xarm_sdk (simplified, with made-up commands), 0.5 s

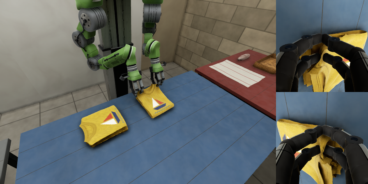R 374 -78 75, 41 1 -91, -91 -4 -41, 0, tips 18 -4 147, 18 5 148, -18 8 145, -18 -8 145. L 367 96 75, 40 1 -91, 91 3 40, 0, tips 18 4 146, 18 -5 147, -18 -8 145, -18 8 145. Base. Camera 872 -390 612, -63 40 -67, 52 86 2
right.set_servo_cartesian([373.6, -78.0, 75.2, -156.1, -0.2, -87.9])
right.set_gripper_position(0)
right.move_thumb(18.4, -3.6, 146.6)
right.move_index(18.4, 5.2, 148.3)
right.move_middle(-18.4, 7.8, 144.9)
right.move_ring(-18.4, -8.1, 144.9)
left.set_servo_cartesian([367.3, 96.1, 75.1, 156.2, 0.0, 92.0])
left.set_gripper_position(0)
left.move_thumb(18.2, 4.2, 146.4)
left.move_index(18.4, -4.8, 146.9)
left.move_middle(-18.4, -8.2, 144.8)
left.move_ring(-18.4, 8.0, 144.9)
base.move(0.0, 0.0, 0.0)

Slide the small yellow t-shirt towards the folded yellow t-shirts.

right.set_servo_cartesian([370.0, -78.3, 72.6, -156.1, -0.1, -87.9])
right.move_thumb(18.4, 25.9, 126.1)
right.move_index(18.4, -39.0, 113.0)
right.move_middle(-18.4, -29.7, 119.0)
right.move_ring(-18.4, 28.5, 119.4)
left.set_servo_cartesian([363.7, 96.0, 72.2, 156.1, 0.0, 92.0])
left.move_thumb(18.3, -25.4, 126.6)
left.move_index(18.4, 36.2, 115.0)
left.move_middle(-18.4, 28.5, 119.1)
left.move_ring(-18.4, -28.6, 119.1)
base.move(0.1, 0.0, 0.0)
